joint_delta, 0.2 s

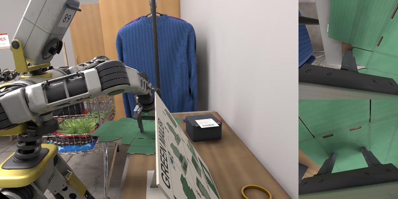R joints 103 -2 -114 81 107 -54 4, 438 116 29, 8 25 -97, -96 29 0, 75. L joints 110 67 -121 109 -91 77 25, 412 342 25, 3 7 -100, -26 -96 -8, 0. Torso joints 375. Base. Camera 431 -794 423, 1 96 -27, 100 -3 -7

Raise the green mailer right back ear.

R488496493493496507496501 L503500511499516509496500 T499 B500500500
